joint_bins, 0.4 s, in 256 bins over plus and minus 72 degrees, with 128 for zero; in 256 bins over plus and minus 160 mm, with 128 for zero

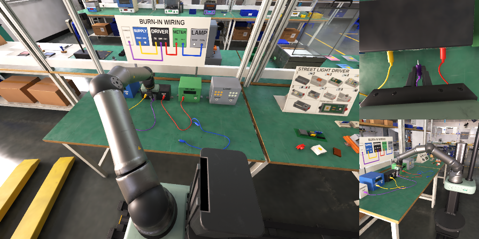R joints 52 54 -40 74 36 53 -8, 206 -656 59, 0 -20 -98, -100 -3 1, 13. Torso joints 411. Base. Head -84 48. Camera -59 71 661, 7 -67 -74, -99 -10 0

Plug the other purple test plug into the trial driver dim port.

130 132 129 121 128 131 132 0 128 128 128 128 128 128
